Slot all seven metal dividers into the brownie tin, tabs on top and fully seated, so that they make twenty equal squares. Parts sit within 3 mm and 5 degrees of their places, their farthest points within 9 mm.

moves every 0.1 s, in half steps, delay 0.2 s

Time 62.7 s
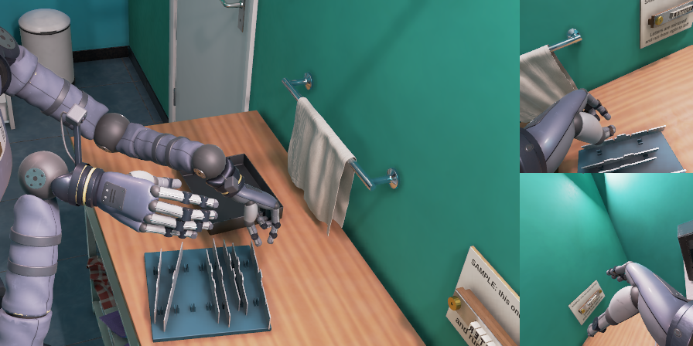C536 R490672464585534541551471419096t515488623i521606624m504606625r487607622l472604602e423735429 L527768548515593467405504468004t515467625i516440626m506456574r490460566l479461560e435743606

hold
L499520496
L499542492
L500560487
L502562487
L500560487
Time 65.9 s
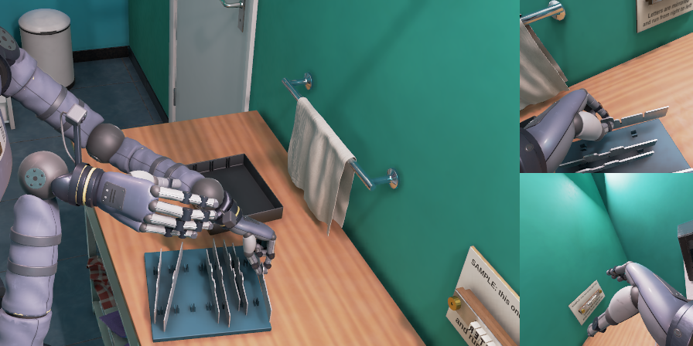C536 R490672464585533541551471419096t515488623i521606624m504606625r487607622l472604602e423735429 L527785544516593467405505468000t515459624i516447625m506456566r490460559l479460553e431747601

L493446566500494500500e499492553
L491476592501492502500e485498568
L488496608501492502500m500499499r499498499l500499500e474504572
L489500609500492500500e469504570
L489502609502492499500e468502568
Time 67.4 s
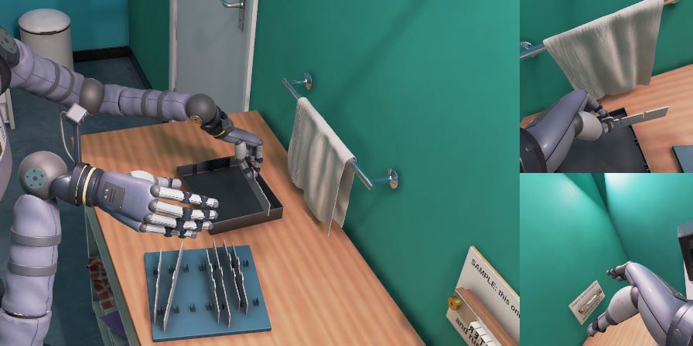C536 R490673464585533541551471419096t515488623i521606624m504606625r487607622l472604602e423735429 L520773618521594473414505450000t515459624i516447625m506455563r490457556l478458551e413742644

L494526563500494500500
L496528533
L498522511
L500514500
L500506500
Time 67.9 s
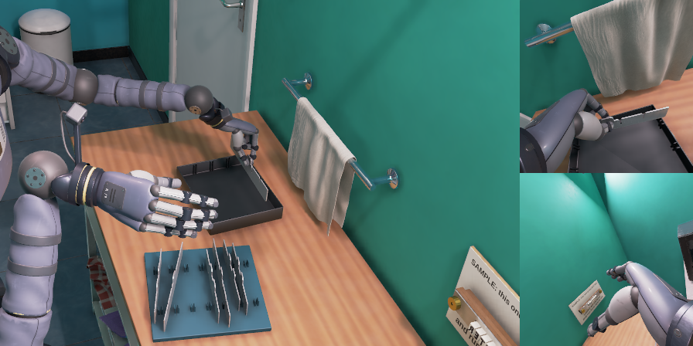C536 R490672465585534541551471419096t515488623i521606624m504606625r487607622l472604602e423735429 L518779636522594475416505446000t515459624i516447625m506455563r490457556l478458551e408740651

L500502500
hold
hold
hold
L497512499502498499500
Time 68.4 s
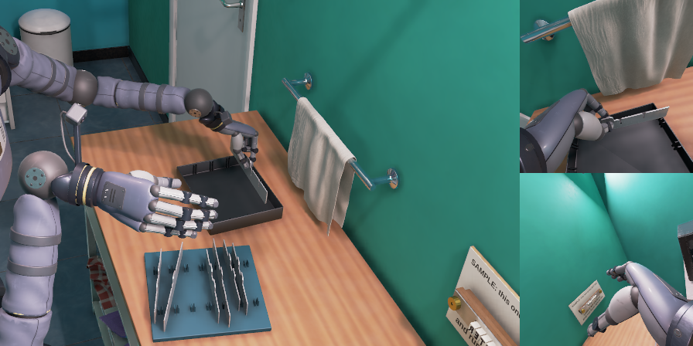C536 R489672464585534541551471419096t515488623i521606624m504606625r487607622l472604602e423735429 L518780636522594475416505446000t515459624i516447625m506455563r490457556l478458551e407740650

L494526500504496499500
L494528500
L498520501502498499500
L501514497
L501512496
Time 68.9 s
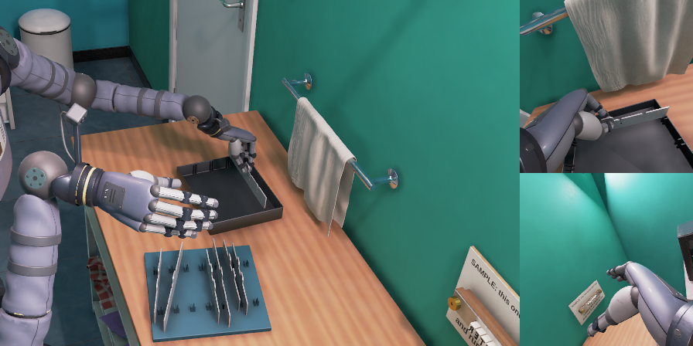C536 R489672464585534541551471419096t515488623i521606624m504606625r487607622l472604602e423735429 L517785636523595477417506444000t515459624i516447625m506455563r490457556l478458551e406742649

L501508496
hold
hold
L500500500
hold
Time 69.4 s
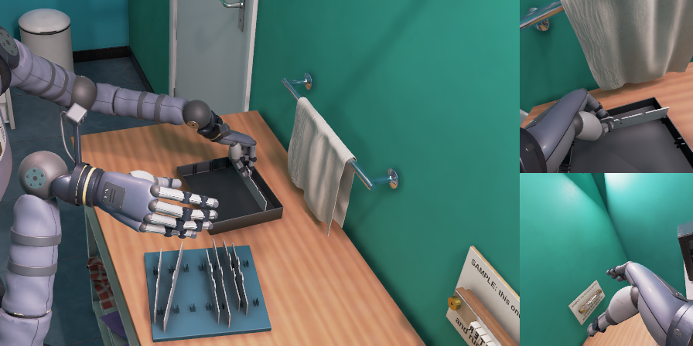C536 R489672464585534541551471419096t515488623i521606624m504606625r487607622l472604602e423735429 L518787635523595477418507444000t515459624i516447625m506455563r490457556l478458551e406743648

hold
L500504500497500499500
L498512501
L498520501495500498500
L499524503495500498500
L499524503t503490497
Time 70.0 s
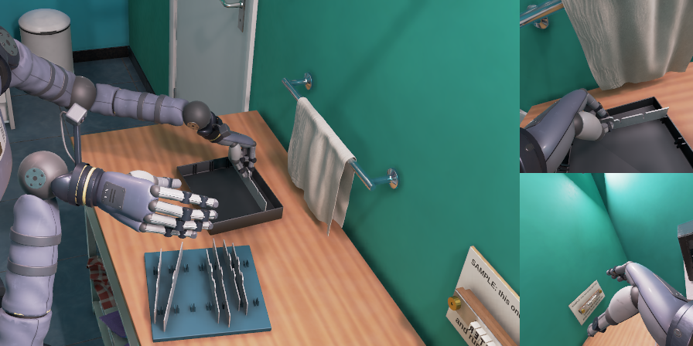C536 R489672464585534541551471419096t515488623i521606624m504606625r487607622l472604602e423735429 L517788635524594476418506444000t515459624i516447625m506455563r490457556l478458551e406744648

L498522501499500498500
L500518500499500498500
L500514500
L500508500
hold
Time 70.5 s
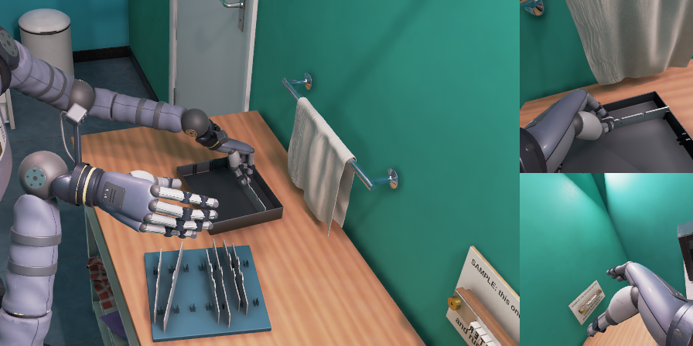C536 R489672464585534541551471419096t515488623i521606624m504606625r487607622l472604602e423735429 L517794635525593474418506444000t515459624i516447625m506455563r490457556l478458551e405746647

hold
L500504500t501495498i501505498
Lt499500500i500501500
Lt500502500i500499500
Lt500503500i500497500
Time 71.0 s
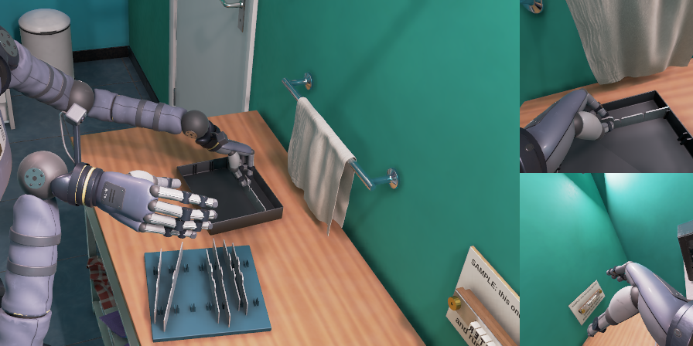C536 R489672464585533541551471419096t515488623i521606624m504606625r487607622l472604602e423735429 L517795635525593474418507444000t515459624i516447625m506455563r490457556l478458551e405746646

Lt500504500i499496500
Lt500506500i499494500m500500502r500501502l500501501
Lt500504500m500503504r501503503l501502505
Lm500500505r500502506l500501503
Lm500502505r500501504l501502504
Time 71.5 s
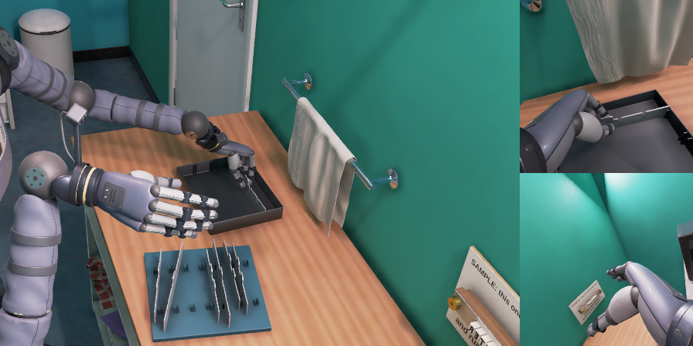C536 R490673464585534541551471419096t515488623i521606624m504606625r487607622l472604602e423735429 L517796635525593474418506444001t515464624i516442625m506455563r490458556l478458551e405746646

Lm500500507l501502503
L500486500r500500502l501501504
L500464500r500500502l500500502
L499444496m500499502r500500502l500500502
L495432491500502500500r500500502e500478523
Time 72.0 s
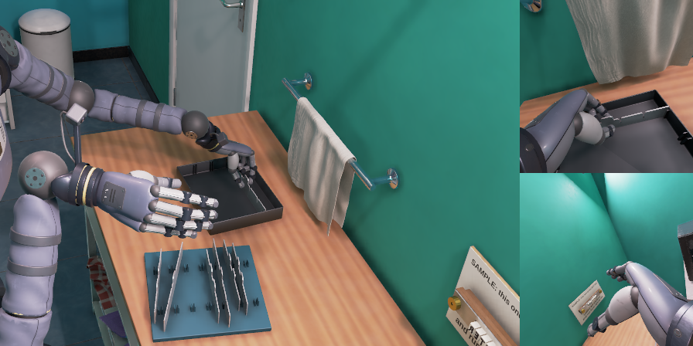C536 R490672464585534541551471419096t515488623i521606624m504606625r487607622l472604602e423735429 L517795635525593474418506444003t515466624i515439625m506457573r490460562l479461558e405746646

L488438470500506500500r500500502e498482520
L475458439501510502500e494496508
L463480411501514502500e490508497
L461492399501516502500
L461500397501516502500
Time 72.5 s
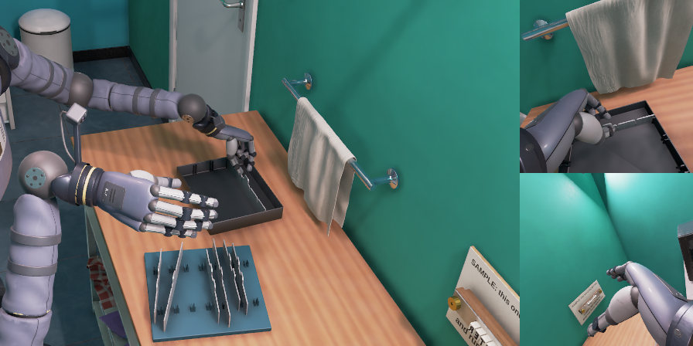C536 R489672465585533541551471419096t515488623i521606624m504606625r487607622l472604602e423735429 L515780629524593473416506447004t515466624i515439625m507456574r490460566l478461560e404743650

L459502398501516504500
L459500398501516504500
L459500398501516502500
L460500395501516502500
L460500395501516502500e512518468
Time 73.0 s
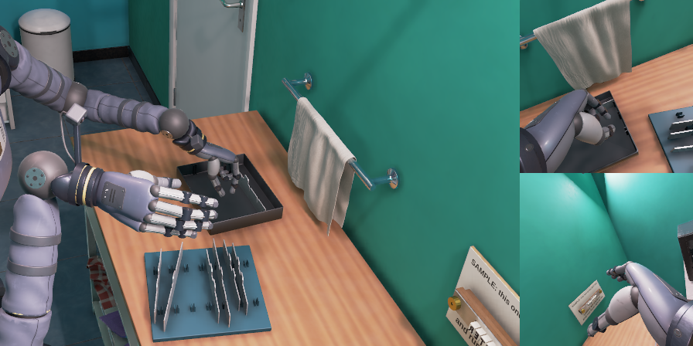C536 R489672464585534541551471419096t515488623i521606624m504606625r487607622l472604602e423735429 L504779602518594472409505459004t515466624i515439625m507456574r490460566l478461560e403748646

L461500397501516502500
L461500399501516502500
L459500398501516502500
L458500396501516504500
L458500396501516504500e521518449
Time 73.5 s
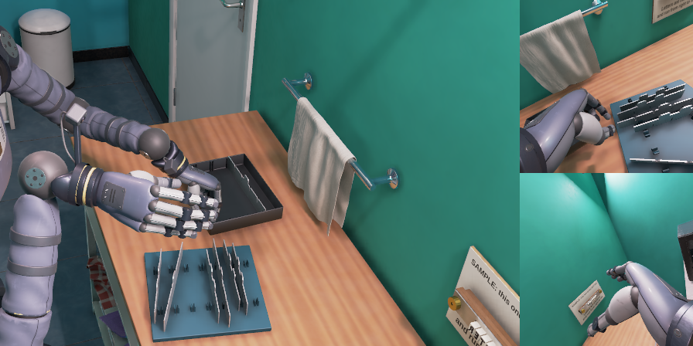C536 R489672464585534541551471419096t515488623i521606624m504606625r487607622l472604602e423735429 L493779574513595470404504473004t515466624i515439625m507456574r490460566l478461560e405753636

L461500397503516501500e520514447
L463502405503514501500e515514446
L467508416501512502500e510514450
L476514441501510502500
L487518468
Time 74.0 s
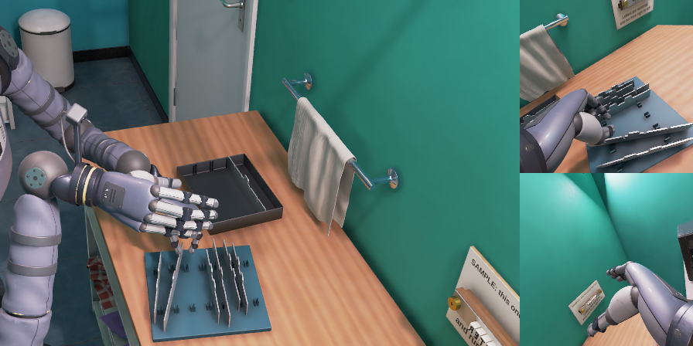C536 R490672464585534541551471419096t515488623i521606624m504606625r487607622l472604602e423735429 L482780547507595471401503487004t515466624i515439625m507456574r490460566l478461560e410758622

L494516489
L497510497
L500504500
hold
hold
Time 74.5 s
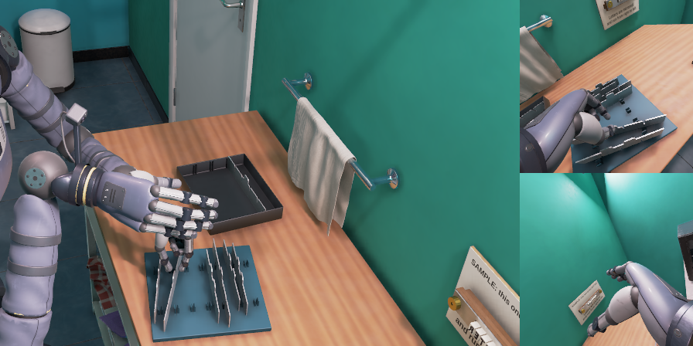C536 R489672464585534541551471419096t515488623i521606624m504606625r487607622l472604602e423735429 L478783538505596471400502491004t515466624i515439625m507456574r490460566l478461560e410760617

hold
L501512502
L501524502
L498530501
L498530501
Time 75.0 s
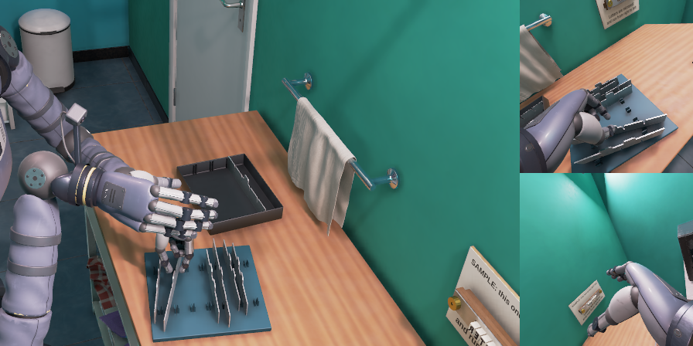C536 R489672464585533541551471419096t515488623i521606624m504606625r487607622l472604602e423735429 L478785538505596471400502491004t515466624i515439625m507456574r490460566l478461560e409760617

L500530500498502501500
L500526500
L500514500
hold
L500500500
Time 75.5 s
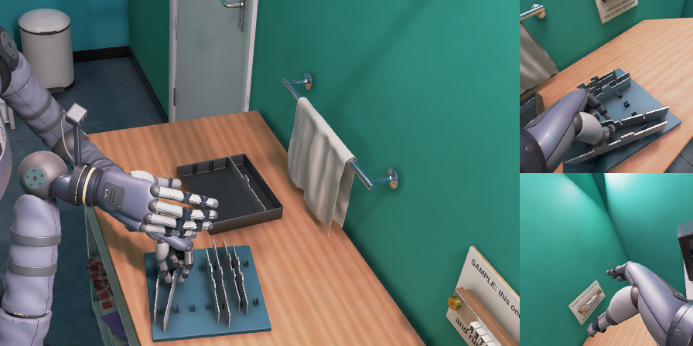C536 R489672464585534541551471419096t515488623i521606624m504606625r487607622l472604602e423735429 L478793538504595470400502492004t515466624i515439625m507456574r490460566l478461560e406762617

hold
Lt500496500i500504500
Lt500495500i500505500
Li501505500
Lt500496500i501506500
Lt500496500i501505500
Lt500496500i500504499
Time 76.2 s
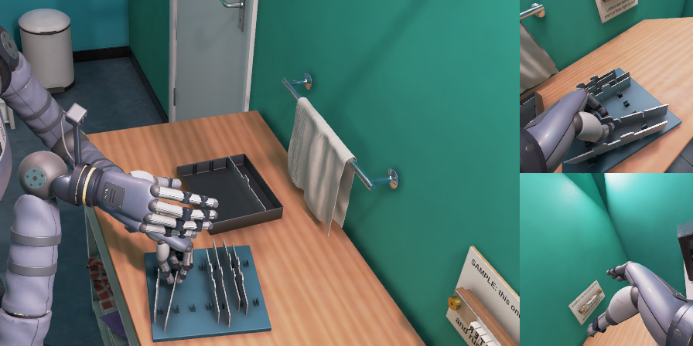C536 R489672464585533541551471419096t515488623i521606624m504606625r487607622l472604602e423735429 L478793538504595470400502492000t515462624i516444626m507456574r490460566l478461560e406762617

Lt500497499i500505498
Lt501493497i501508497m500500498r500499498l501499498
Lt501490496i502511496m500500497r500500497
Lm500500497r500500497l501500497
Lm500500497r500500497l501500497
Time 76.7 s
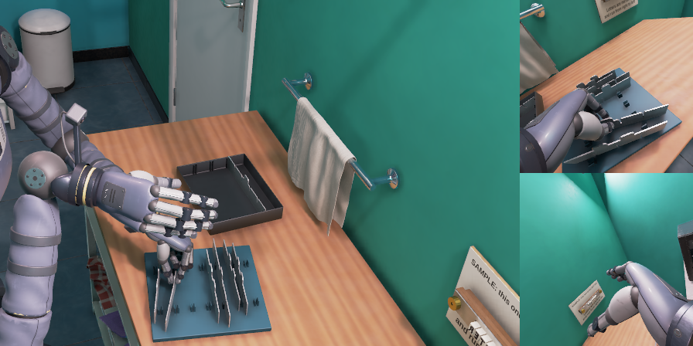C536 R489672464585534541551471419096t515488623i521606624m504606625r487607622l472604602e423735429 L478793538504595470400502492000t515460624i516447626m507456573r490460564l479461558e406762617

Lm500500497r500500497
Lm500500497r500500497l500500498
L500498500m500500497r500500497l500500498
L500486500
L500470500m500500497r500499498l500499498
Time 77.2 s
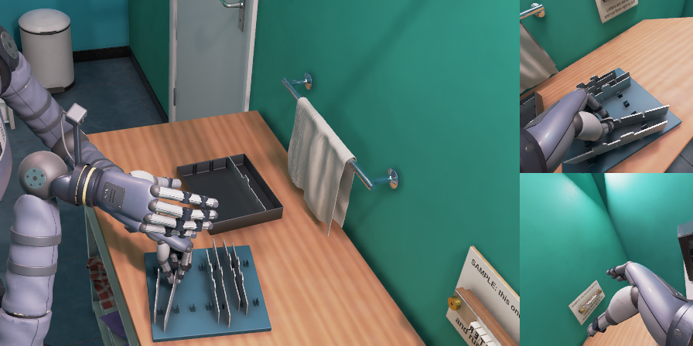C536 R489672464585533541551471419096t515488623i521606624m504606625r487607622l472604602e423735429 L478793538504595470400502492000t515460624i517448626m507456568r490460560l479461555e406762617

L500450500
L501432504m500500497r500499498l500499498e526486502
L506422517500496500500e530482509
L510424537502494499500
L519450568502490499500t502490497m500499499r499498499l500499499
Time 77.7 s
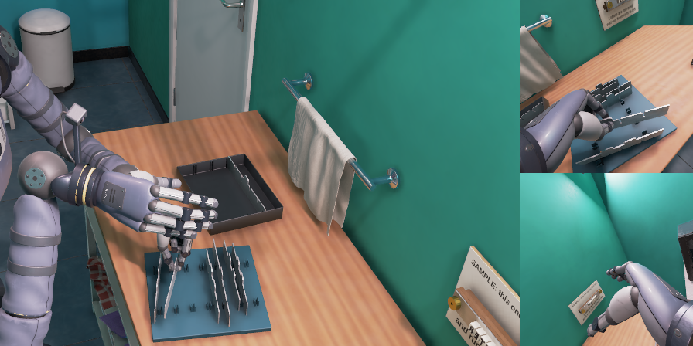C536 R489672464585533541551471419096t515488623i521606624m504606625r487607622l472604602e423735429 L479781539504595470400502492000t515460624i517448626m507456564r490459557l478459552e409760617

L527478592502486499500
L532496605500484500500
L532500607500484500500e479480562
L532502607502482499500e479478562
L532502607501482497500e477478556
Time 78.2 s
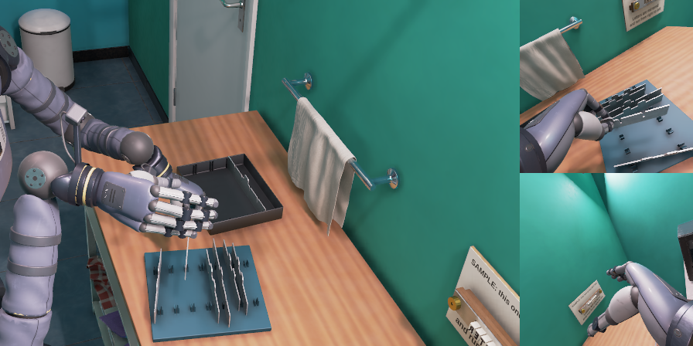C536 R489672464585533541551471419096t515488623i521606624m504606625r487607622l472604602e423735429 L485772560508595471402503480000t515460624i517448626m507455563r490457556l478458551e410756627

L532502607501482497500e477478550
L533502609502484499500
L532502607502484499500
L532502607504482499500
L532502607503482497500
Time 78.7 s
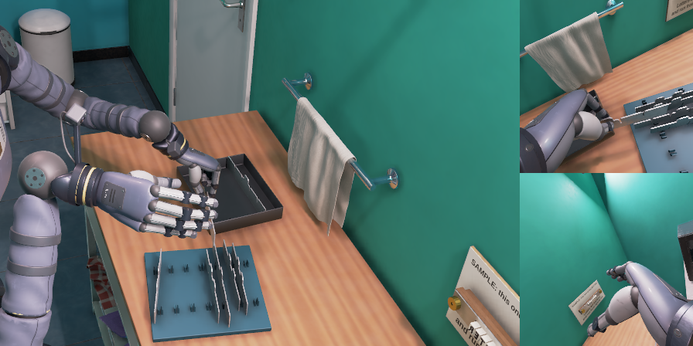C536 R489672464585533541551471419096t515488623i521606624m504606625r487607622l472604602e423735429 L494773589514596474406504465000t515460624i517448626m507455563r490457556l478458551e404750642

L532502607501482497500
L530504606502484499500e491476530
L530506602502484499500e496476527
L528514588501486497500
L521524567501488497500
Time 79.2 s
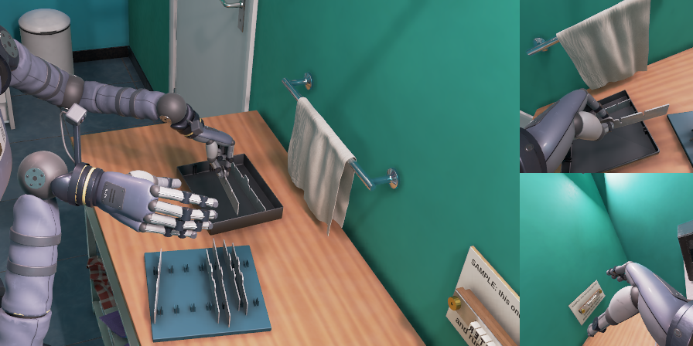C536 R489672464585533541551471419096t515488623i521606624m504606625r487607622l472604602e423735429 L503774618518596479413506451000t515460624i517448626m507455563r490457556l478458551e400744650

L510528537
L503524514
L500516500
L499506498
L499502498
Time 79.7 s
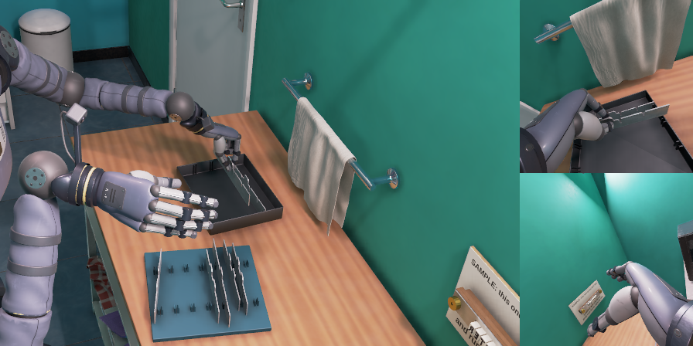C536 R489672464585534541551471419096t515488623i521606624m504606625r487607622l472604602e423735429 L507780630521596480416507446000t515460624i517448626m507455563r490457556l478458551e399743652

hold
hold
L499512503500500506500
L497526503501498510500
L499526503501498508500
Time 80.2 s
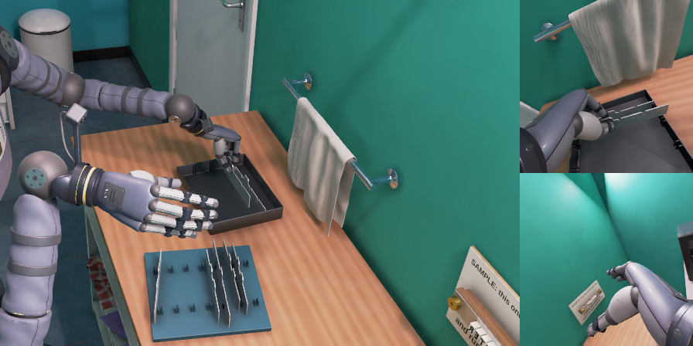C536 R489672464585533541551471419096t515488623i521606624m504606625r487607622l472604602e423735429 L507780630520596480416507446000t515460624i517448626m507455563r490457556l478458551e399743652

L500520500501500504500
L499514498
L501512496
L501508497
L501504497
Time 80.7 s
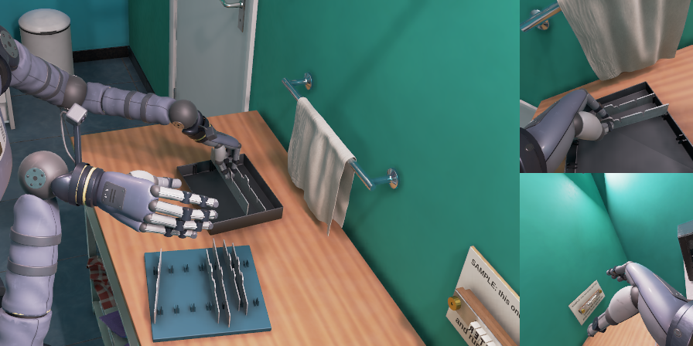C536 R489672464585534541551471419096t515488623i521606624m504606625r487607622l472604602e423735429 L506786630516597481416503445000t515460624i517448626m507455563r490457556l478458551e400744650

hold
hold
hold
L500500500
L500500500501500497500
hold
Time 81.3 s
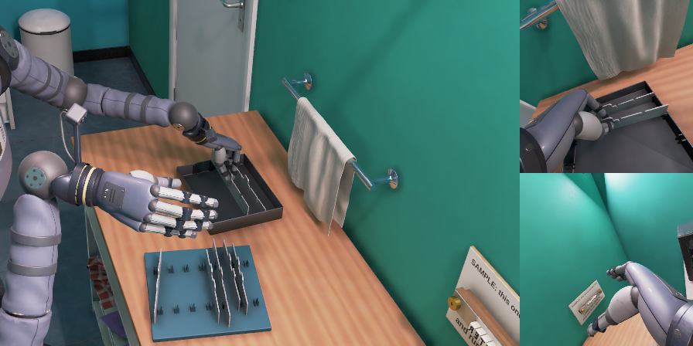C536 R489672464585534541551471419096t515488623i521606624m504606625r487607622l472604602e423735429 L506787629516597481416503445000t515460624i517448626m507455563r490457556l478458551e401745650

L499500498501500497500
L498504501501500497500
L498510501499502496500
L499516503497502497500
L498522505495500498500
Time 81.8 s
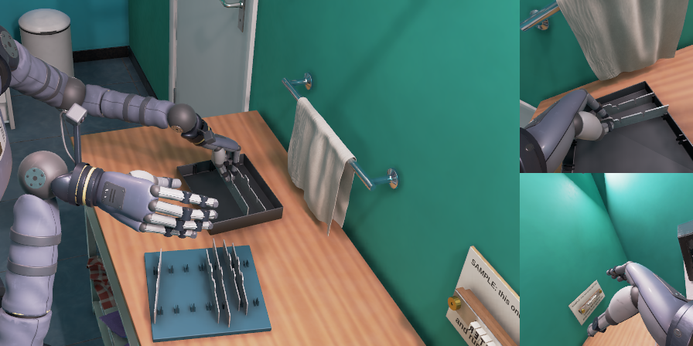C536 R489672464585534541551471419096t515488623i521606624m504606625r487607622l472604602e423735429 L506788629518597482416505445000t515460624i517448626m507455563r490457556l478458551e400745650

L499524503
L498524501497500499500
L500520500
L500516500
L500508500
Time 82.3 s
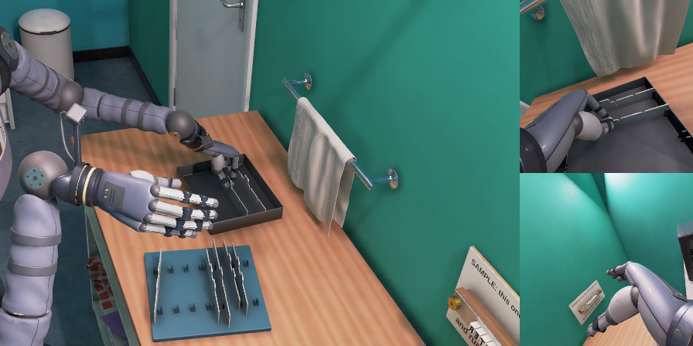C536 R489672464585534541551471419096t515488623i521606624m504606625r487607622l472604602e423735429 L506794630519596479416505446000t515460624i517448626m507455563r490457556l478458551e398747649

L498504501
hold
hold
Lt501492497i501507498
Lt500497499i500502499
Lt500501500i500499500
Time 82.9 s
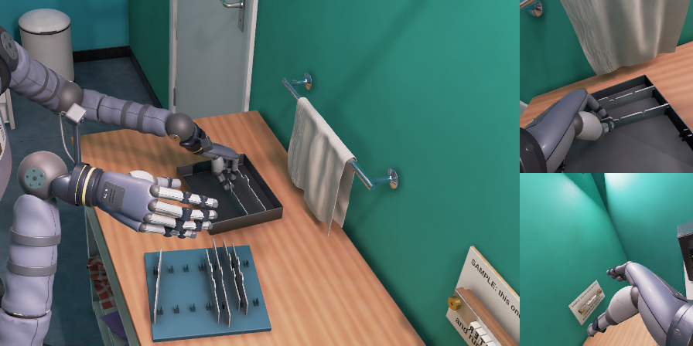C536 R489672464585533541551471419096t515488623i521606624m504606625r487607622l472604602e423735429 L506795630520596479416505446000t515459624i517448626m507455563r490457556l478458551e398748649

Lt500502500i500498500
Lt500504500i500497500
Lt500504500i499497500
L502500499i499497500m500500501
Lm500499503r500501502l500501501
